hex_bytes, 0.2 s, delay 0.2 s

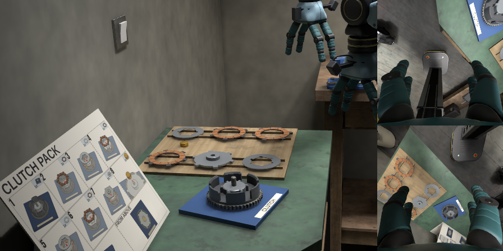R 295 316 1434, 0 100 0, 49 0 -87, 112, tips 19 -66 131, 19 66 131, -19 66 131, -19 -66 131. L 330 379 1092, 0 100 0, -49 0 87, 112, tips 19 66 131, 19 -66 131, -19 -66 131, -19 66 131. Base. Camera 628, -3 33 95, 100 8 0

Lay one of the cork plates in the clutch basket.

7FF8047FF8008008000008008008008008008008008008008008008008008008008008008000008008008008008008008008008008008008007EE5E8905
